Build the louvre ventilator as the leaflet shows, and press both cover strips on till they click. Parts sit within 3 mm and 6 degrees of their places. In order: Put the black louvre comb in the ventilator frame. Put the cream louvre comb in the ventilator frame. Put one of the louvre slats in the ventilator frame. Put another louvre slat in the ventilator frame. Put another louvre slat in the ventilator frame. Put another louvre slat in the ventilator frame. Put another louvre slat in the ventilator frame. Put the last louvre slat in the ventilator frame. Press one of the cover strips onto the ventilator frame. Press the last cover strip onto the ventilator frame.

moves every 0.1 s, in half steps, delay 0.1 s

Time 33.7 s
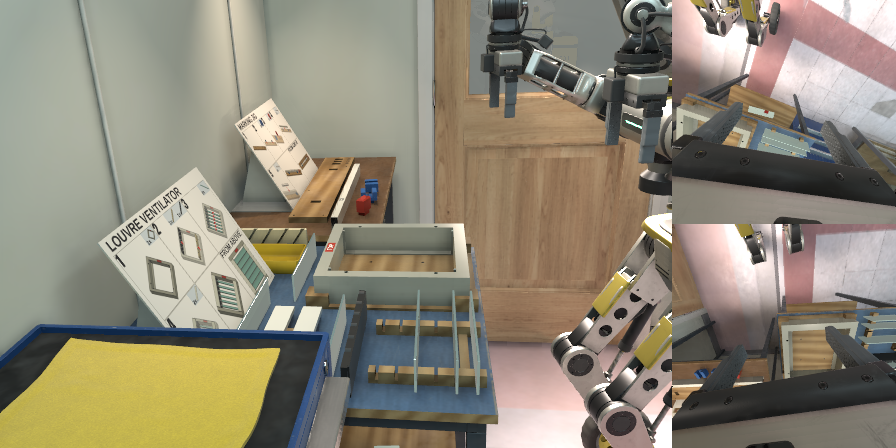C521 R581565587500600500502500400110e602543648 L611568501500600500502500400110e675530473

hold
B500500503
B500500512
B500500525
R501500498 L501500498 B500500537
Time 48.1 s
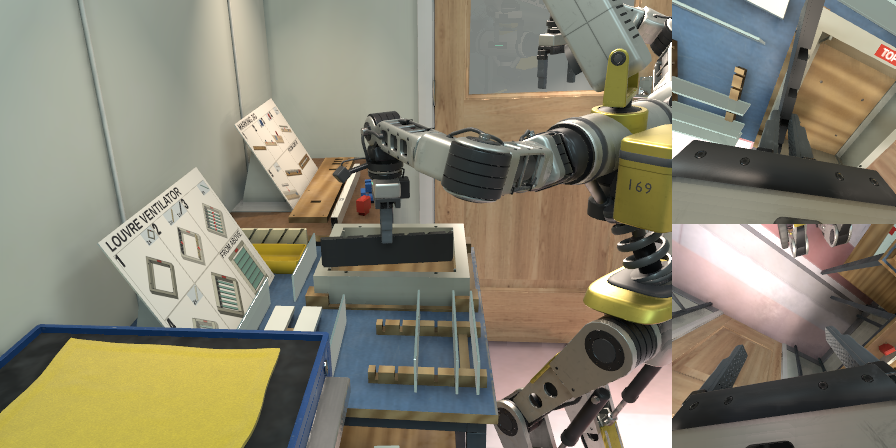C521 R636565662500600500418500443110e701539646 L512614532499600500503500600013e540560465

L508524520500518500500
L505518510500510500500
hold
hold
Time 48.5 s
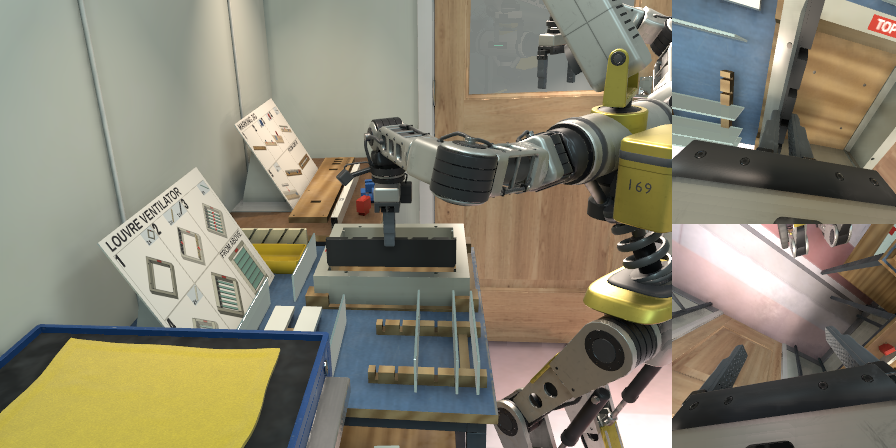C521 R636565662500600500418500443110e701539646 L514617536500600500515500599013e536562467

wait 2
L500506500
L500514500
L500514500
L498510499
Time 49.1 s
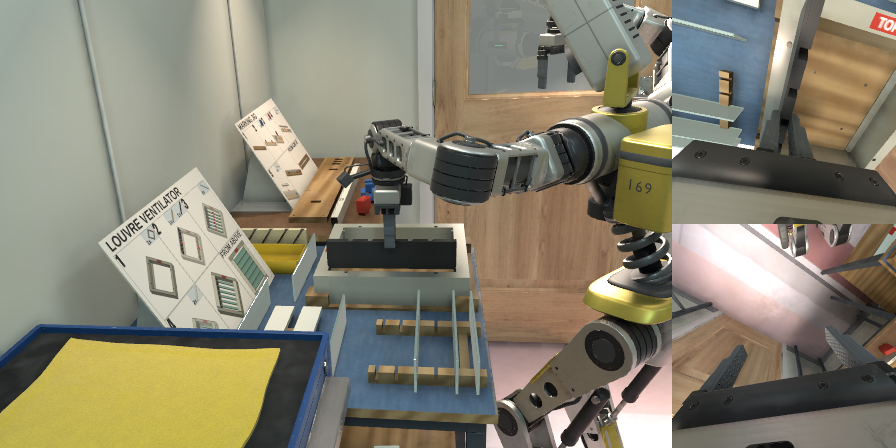C521 R636565662500600500418500443110e701539646 L514619536500600500515500599013e536562467

L498508499
L500508500
L501508498
L501508498
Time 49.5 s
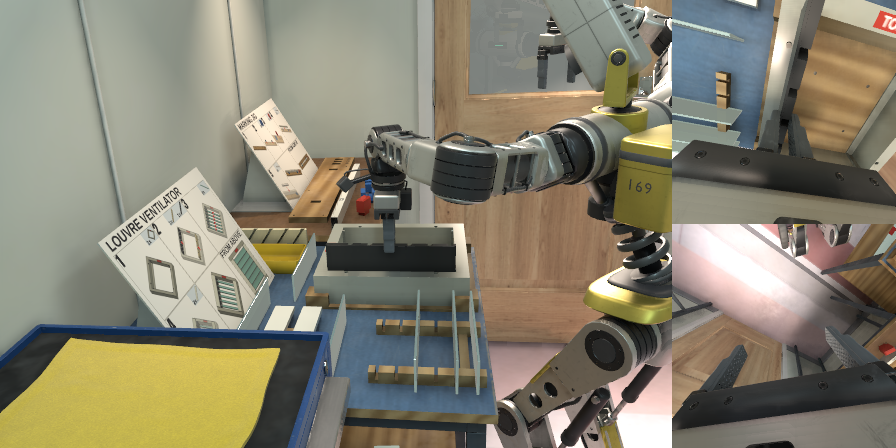C521 R636565662500600500418500443110e701539646 L514621536500600500516500599013e536562467

hold
hold
L500500500
hold
L500502500
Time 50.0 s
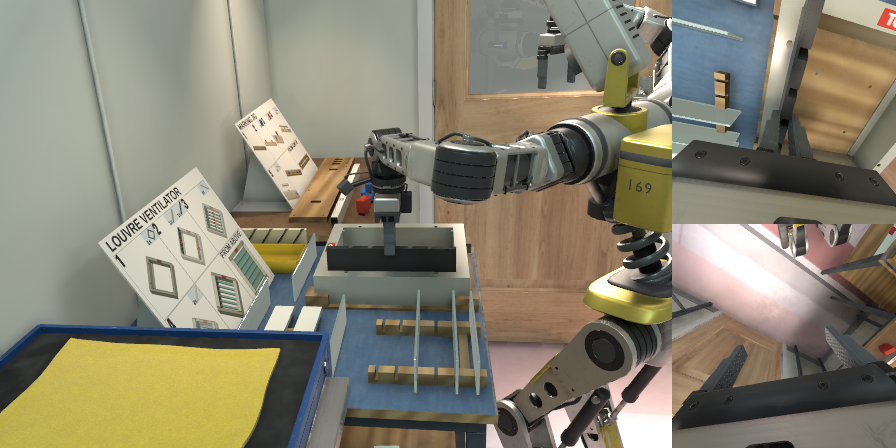C521 R636565662500600500418500443110e701539646 L514622536500600500516500599013e536562467

L500516500
L500532500
L500540500
L500538500
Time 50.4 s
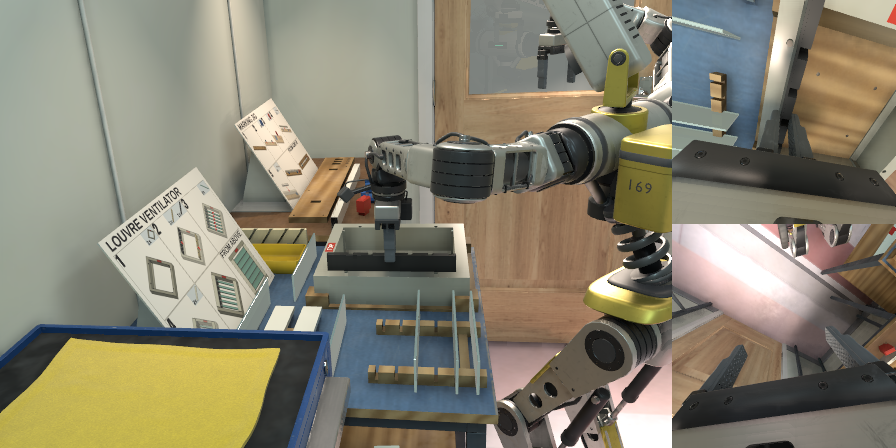C521 R636565662500600500418500443110e701539646 L514627536500600500516500599013e535562468

L500522500
hold
hold
L500500500500500500515
L500500500500500500509
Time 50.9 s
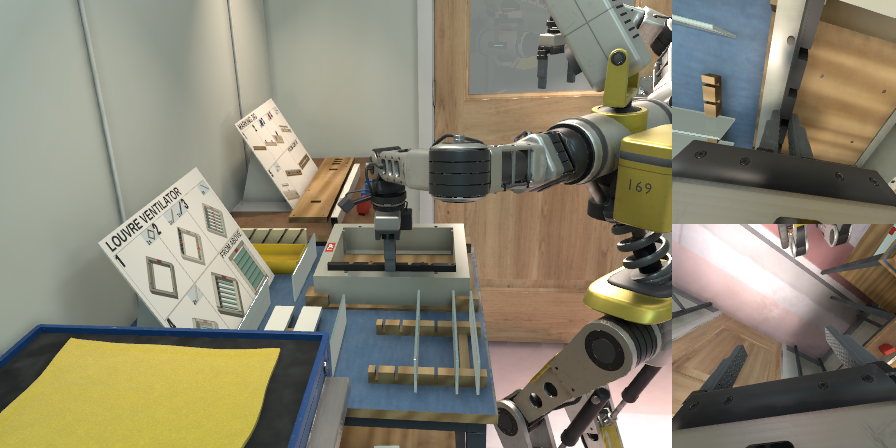C521 R636565662500600500418500443110e701539646 L514631536500600500516500599013e535562469

hold
hold
hold
hold
L493470508501500503500e498510499
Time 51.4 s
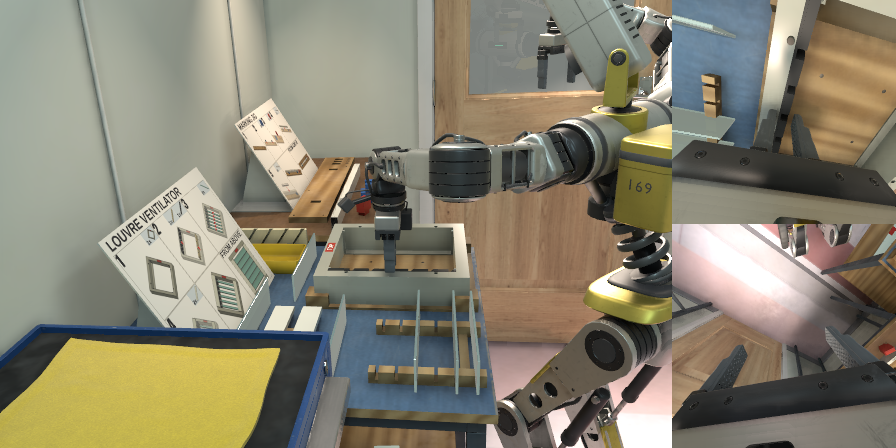C521 R636565662500600500418500443110e701539646 L514631536500600500516500599022e535562469

L482444521
L458452547502498507500
L437478572501500509500
L426494585501500511500
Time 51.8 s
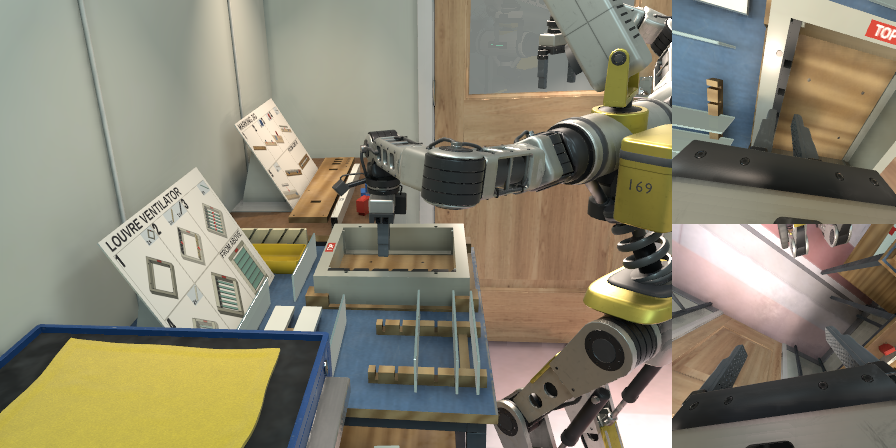C521 R636565662500600500418500443110e701539646 L509623541497600501515500599022e531565471

L424498586502500511500
L425496584502500513500
L425496584502500513500
L424498586502500513500
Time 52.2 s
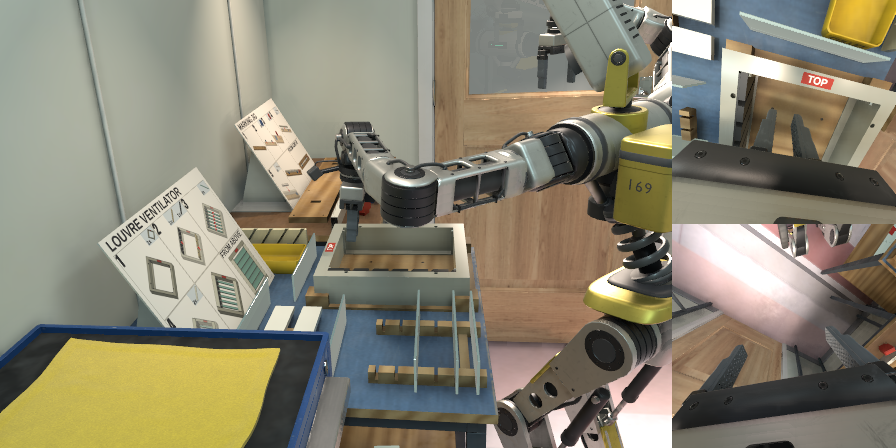C521 R636565662500600500418500443110e701539646 L494622559489599502515500599022e517578489

L422498585502500513500
L422496585502500513500e478522596
L422496585502500513500e485510594
L422496585503500516500
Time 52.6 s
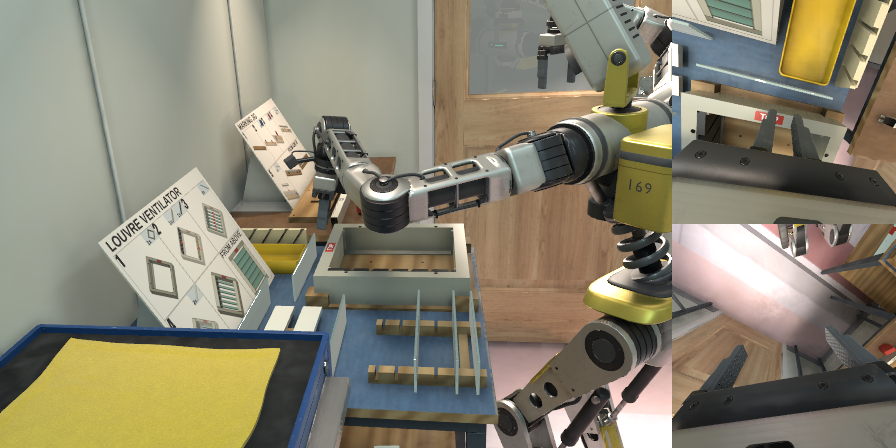C521 R636565662500600500418500443110e701539646 L477621577481598503515500599022e510586510

L424496586503500516500
L424496586501500515500
L423496583502500513500
L432496574502502513500
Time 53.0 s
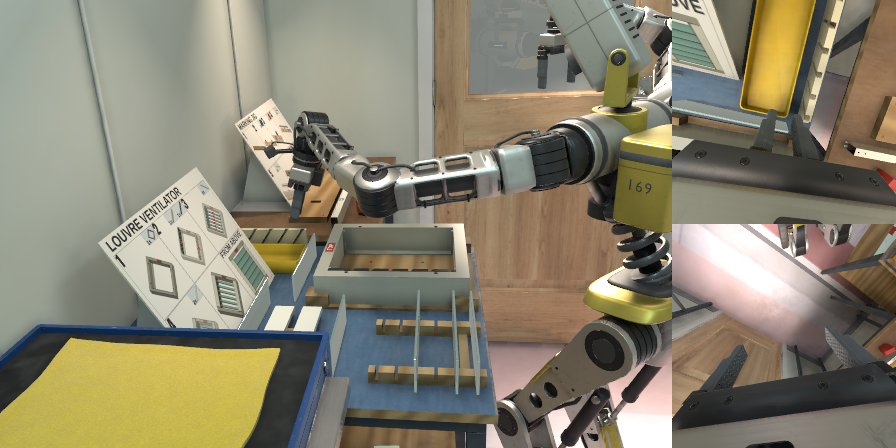C521 R636565662500600500418500443110e701539646 L461621596473596504515500599022e509586532

L446496558502502511500
L468496531
L486498510502500505500
hold
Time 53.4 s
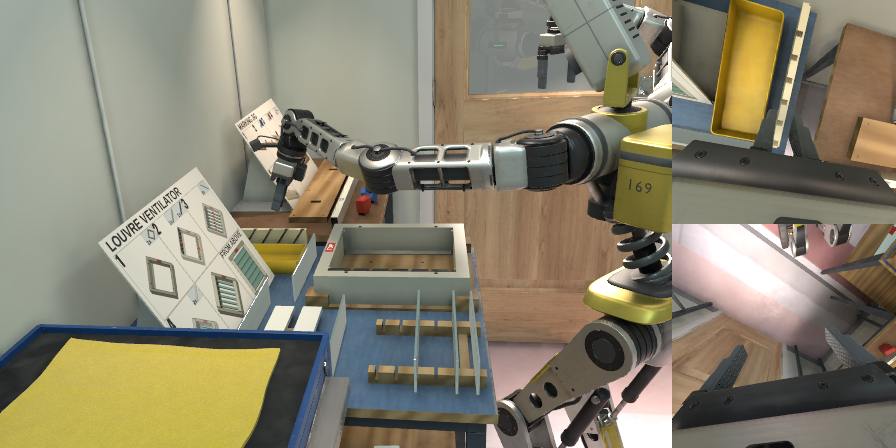C521 R636566662500600500418500443110e701539646 L451620608468594505515500599022e513582550

hold
hold
L497522501
L497546501
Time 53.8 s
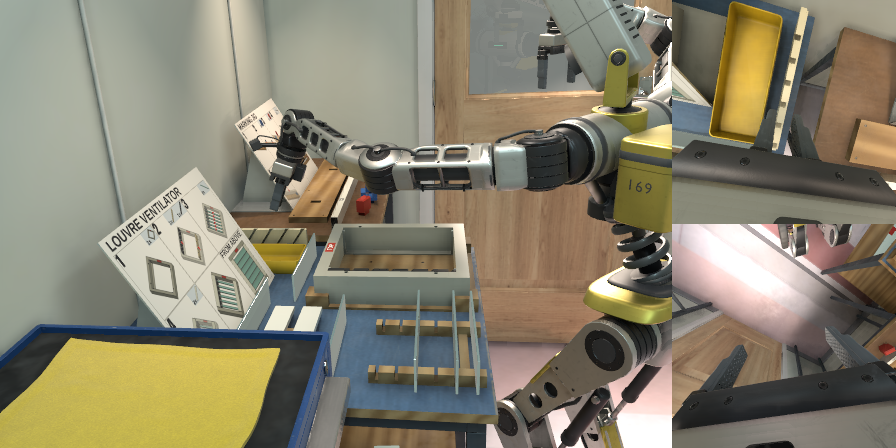C521 R636565662500600500418500443110e701539646 L450620608466594506515500599022e513582549

L497560501
L497560501
L498552499
L500540500
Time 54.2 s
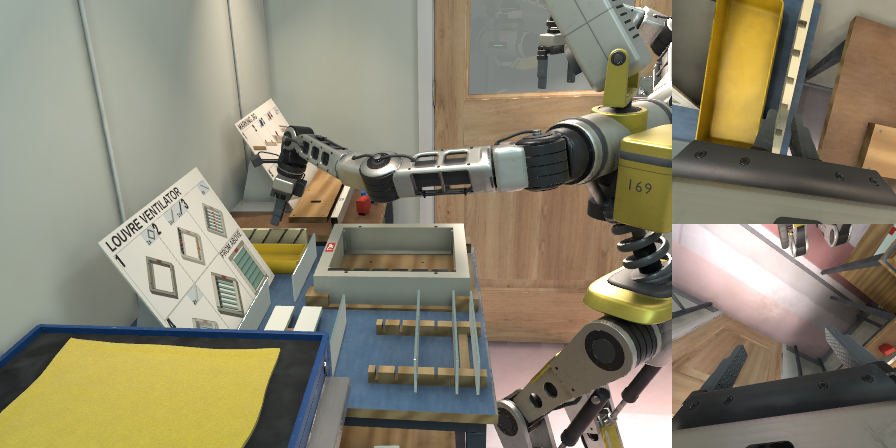C521 R636565662500600500418500443110e701539646 L450631608466594506515500599022e513587549

L500520500
hold
hold
L500500500500500500478
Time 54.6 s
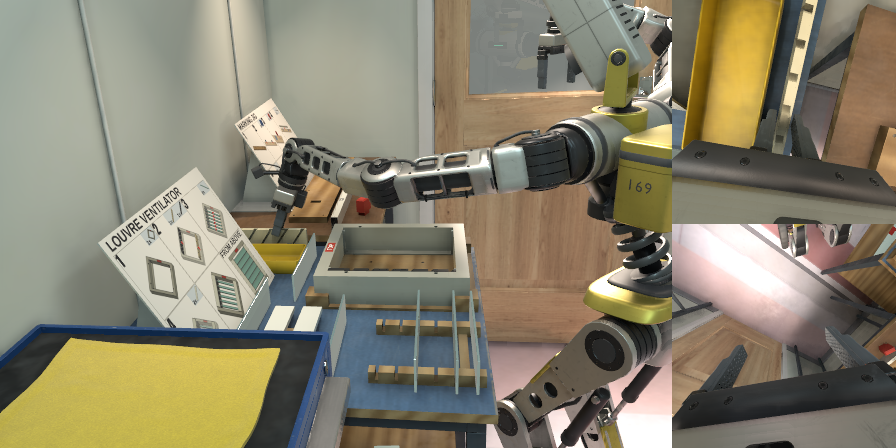C521 R636565662500600500418500443110e701539646 L449637608466594506515500599022e514590549

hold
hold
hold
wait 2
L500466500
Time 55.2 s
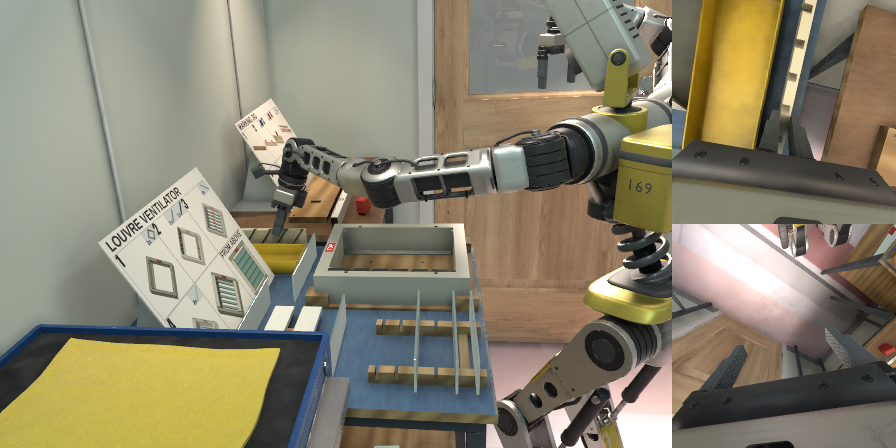C521 R636565662500600500418500443110e701539646 L449637608466594506515500599013e514590549

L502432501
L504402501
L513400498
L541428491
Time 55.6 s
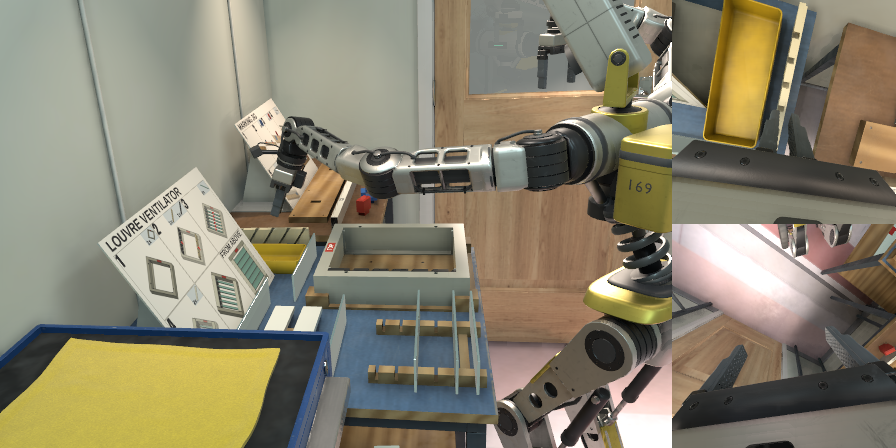C521 R636565662500600500418500443110e701539646 L450621608466594506515499599014e513585549

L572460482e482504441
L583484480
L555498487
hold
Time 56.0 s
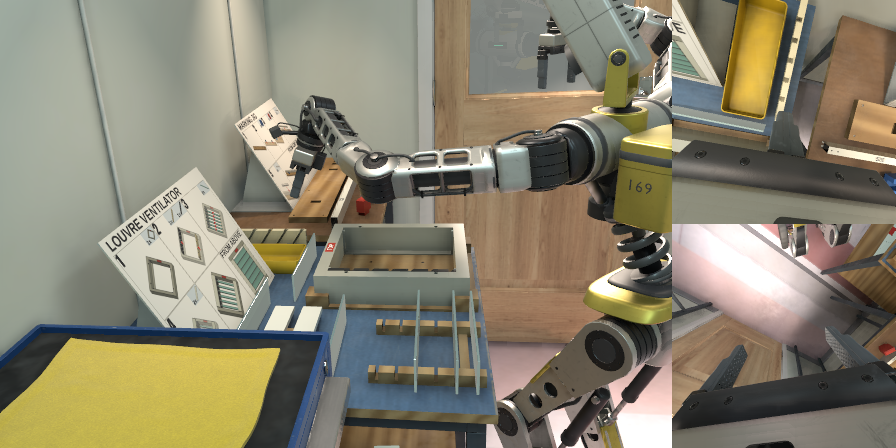C521 R636565662500600500418500443110e701539646 L464613605465594506516499599000e510583540

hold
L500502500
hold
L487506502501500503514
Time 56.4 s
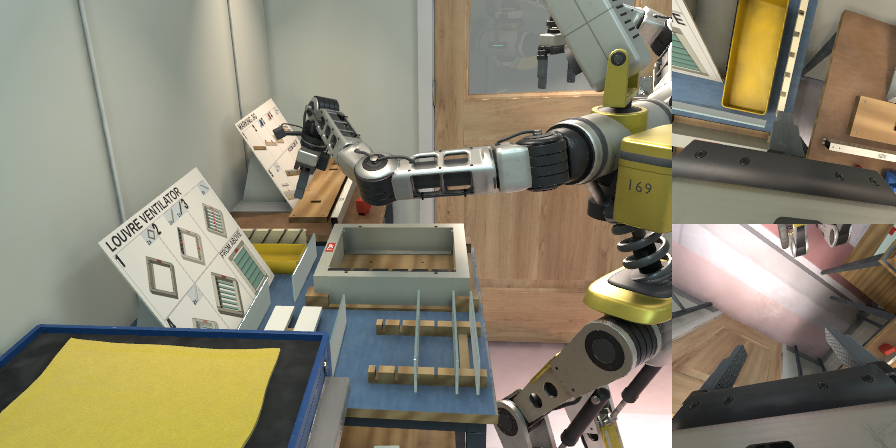C521 R636565662500600500418500443110e701539646 L465613605466594506515500599000e510584538

L458520507501500509509
L431534510502500513511
L413542512502500518500
L411542514502500518511
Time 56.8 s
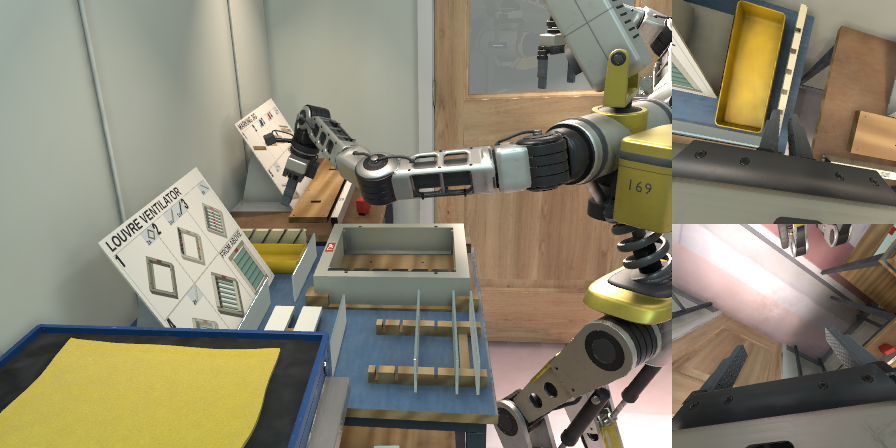C521 R636565662500600500418500443110e701539646 L454618606460591507515500599017e510585541

L422538511501502515500
L444538508502502511500
L471548505502500507500
L491556501
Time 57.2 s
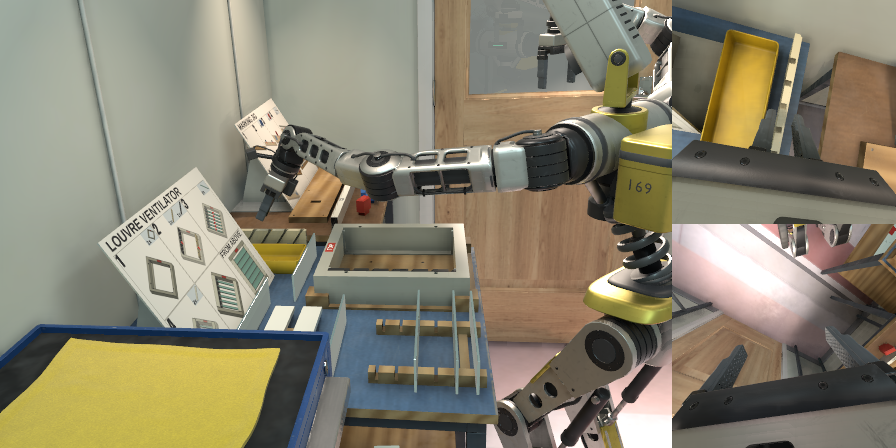C521 R636565662500600500418500443110e701539646 L440627609452587508516500599024e513586549

L499554502
L500540500
L500520500
hold
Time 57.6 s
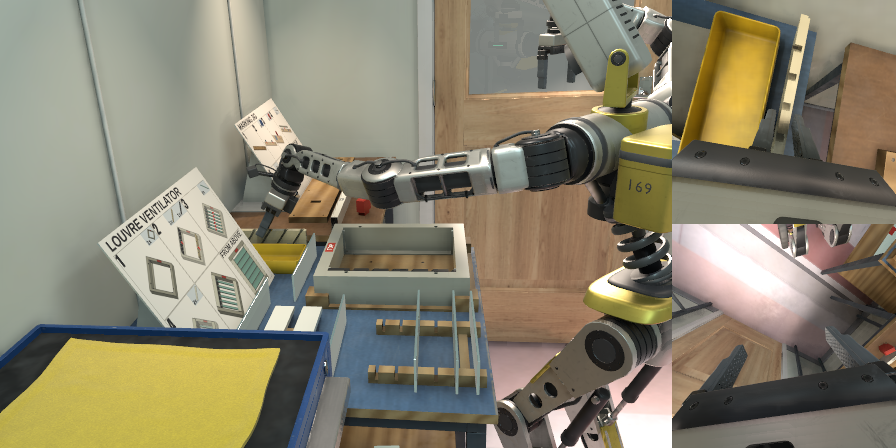C521 R636565662500600500418500443110e701539646 L440637609451587508516500599024e514590550

hold
L500500500500500500476
hold
hold
hold
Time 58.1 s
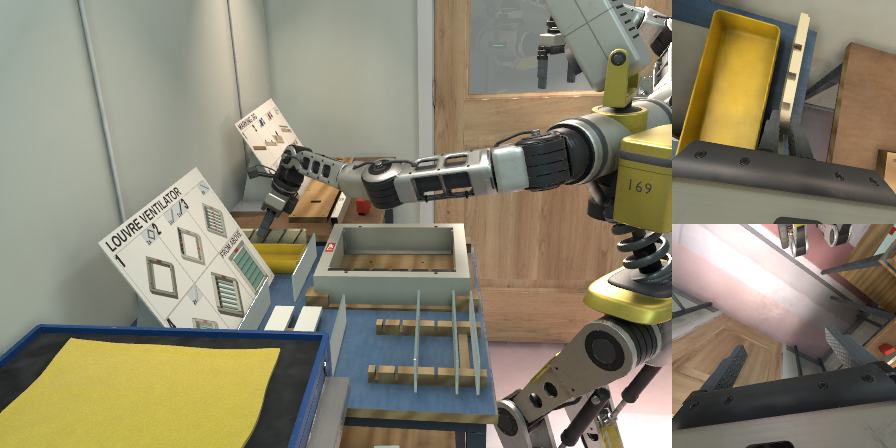C521 R636565662500600500418500443110e701539646 L440637609451587508516500599013e514590550

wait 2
L500468500
L500432500
L504402499
L513400498
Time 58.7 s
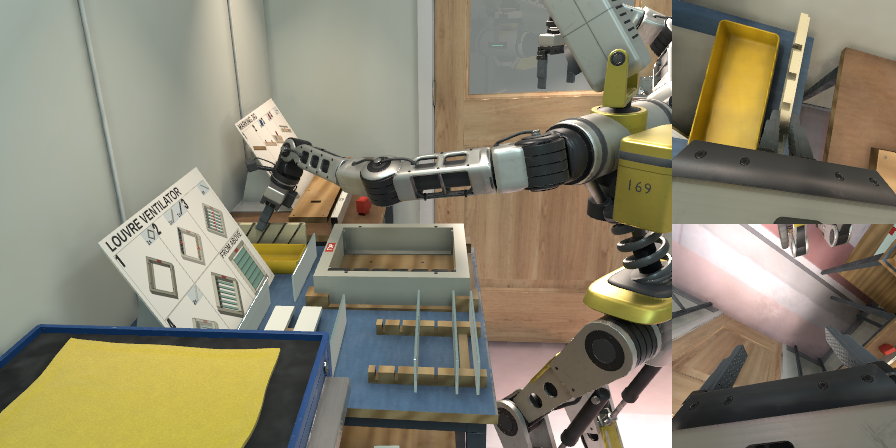C521 R636565662500600500418500443110e701539646 L440631609451587508516500599013e513588550

L541424493
L570456486
L591482481e484512429
L602496480
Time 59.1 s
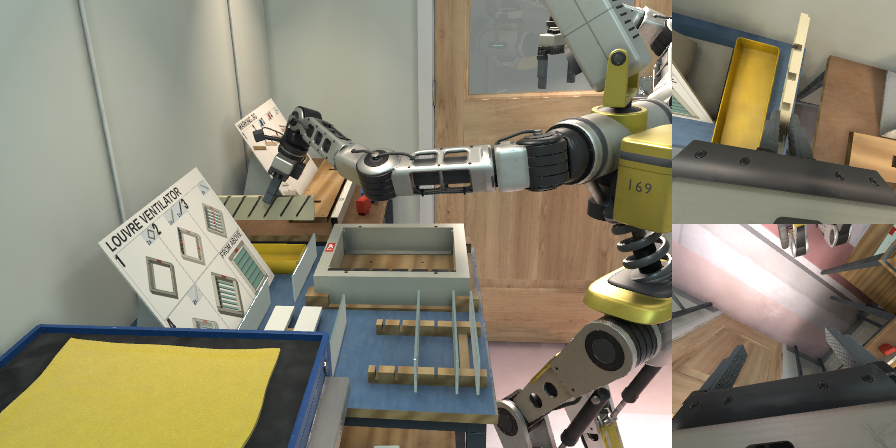C521 R636565662500600500418500443110e701539646 L448614607450586508516500599013e511584542

L609502478
L609502478
L609502478
L611502479
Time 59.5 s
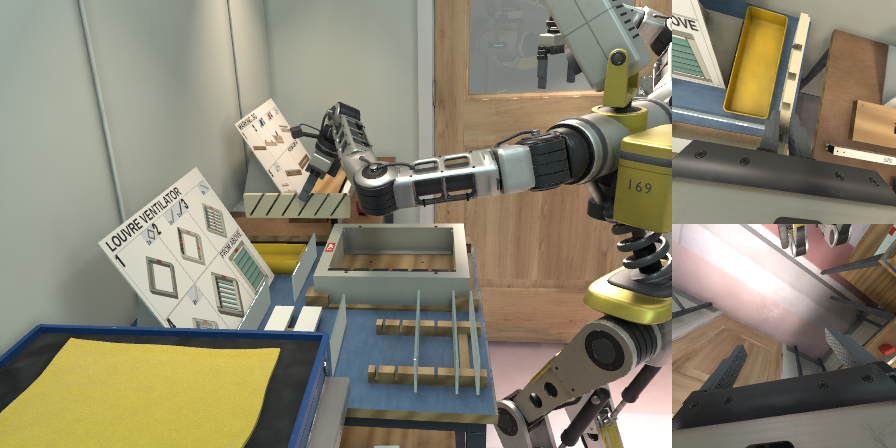C521 R636565662500600500418500443110e701539646 L470614603450586508516500599013e509587530

L611502479
L609502478e499502489
L609502478e498484499
L610500481e495470502
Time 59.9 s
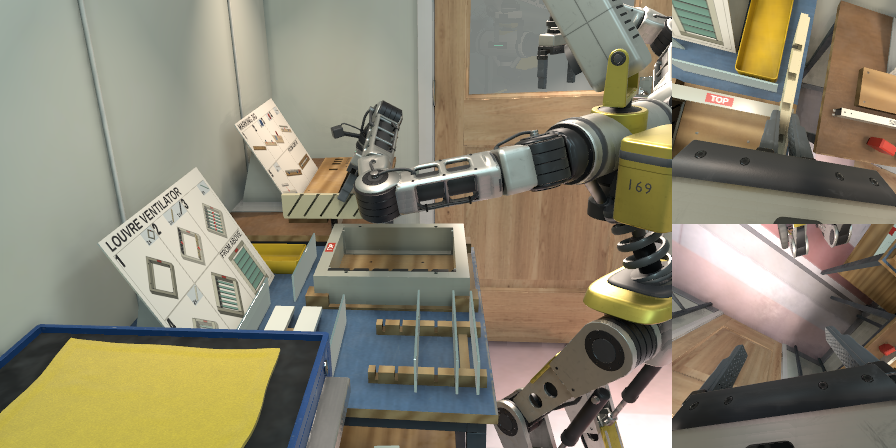C521 R636566662500600500418500443110e701539646 L494614598450586508516500599013e509588526

L611500479e496464511
L609502478e498464525
L593512483e499466527
L567524489e502472526
